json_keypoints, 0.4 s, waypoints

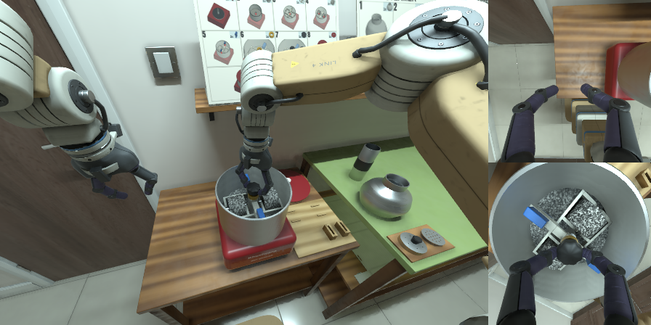R 430 -129 255, 0 0 -100, -76 -64 0, 31, tips 0 -24 146, 0 24 146. L 420 164 325, 24 2 -97, 3 -100 -2, 35, tips 0 26 146, 0 -26 147. Base. Head -14 38. Camera 111 -20 615, 76 -19 -62, -24 -97 0
{"right": {"points": [429.6, -128.7, 375.0, 449.3, -112.0, 255.0, 409.9, -145.2, 255.0], "thumb": [0.0, -24.4, 145.7], "index": [0.0, 23.7, 146.2]}, "left": {"points": [391.5, 161.5, 441.9, 420.8, 136.4, 324.9, 419.4, 191.9, 325.8], "thumb": [0.0, 26.1, 146.3], "index": [0.0, -26.0, 146.6]}, "base": [0.0, 0.0, 0.000], "head": [-0.245, 0.663]}

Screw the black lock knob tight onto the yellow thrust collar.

{"right": {"points": [430.7, -129.8, 374.8, 447.9, -134.1, 254.8, 412.7, -125.2, 254.9], "thumb": [0.0, -13.4, 142.7], "index": [0.0, 8.7, 141.2]}, "left": {"points": [391.9, 161.7, 442.1, 421.1, 135.5, 325.3, 419.7, 191.4, 325.8], "thumb": [0.0, 27.0, 146.3], "index": [0.0, -26.4, 146.7]}, "base": [0.1, 0.7, 0.000], "head": [-0.244, 0.663]}
